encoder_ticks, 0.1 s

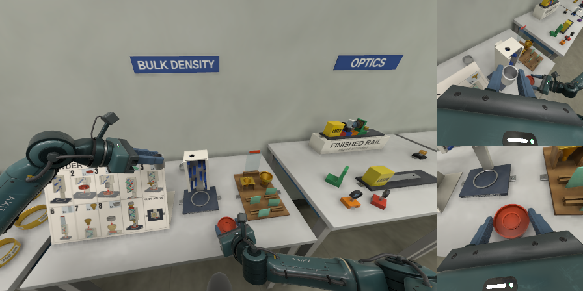R joints 36 33 -88 111 -18 -62 -100, 427 -32 35, 78 28 -57, 35 -94 1, 73. L joints 29 54 -11 126 -102 68 -4, 470 192 337, 57 -62 -53, -73 -68 0, 31. Torso joints 378. Base. Camera 118 0 607, 84 0 -54, 0 -100 0
2455,2419,1047,3307,1843,1344,908,73,2373,2659,1926,3477,883,2817,2008,31,378,0,0,2048

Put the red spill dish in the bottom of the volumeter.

2486,2347,1073,3259,1890,1302,888,68,2373,2659,1926,3477,884,2817,2008,25,378,0,0,2048
